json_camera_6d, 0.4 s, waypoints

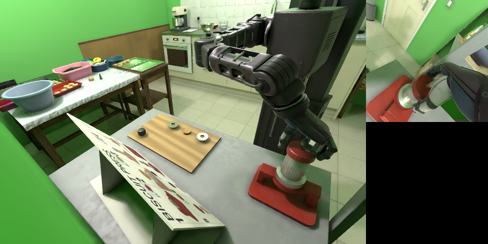R 284 66 406, 7 80 59, 88 23 -42, 67, tips 13 -1 105, 20 79 106, 6 79 105, -8 34 55, -18 33 50. Base. Camera 1327, -7 -81 -58
{"arm": {"position": [0.284, 0.066, 0.406], "rotation": [0.475, -0.546, 0.690, 0.877, 0.233, -0.419], "gripper": 0.067, "thumb": [0.013, -0.001, 0.105], "index": [0.020, 0.079, 0.106], "middle": [0.006, 0.079, 0.105], "ring": [-0.008, 0.034, 0.055], "little": [-0.018, 0.033, 0.050]}, "base": [0.000, 0.000, 0.000]}

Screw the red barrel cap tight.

{"arm": {"position": [0.285, 0.066, 0.404], "rotation": [-0.025, -0.587, 0.809, 0.997, -0.074, -0.023], "gripper": 0.057, "thumb": [0.013, 0.006, 0.105], "index": [0.020, 0.072, 0.106], "middle": [0.005, 0.077, 0.105], "ring": [-0.008, 0.034, 0.056], "little": [-0.018, 0.033, 0.050]}, "base": [0.000, 0.000, -0.001]}
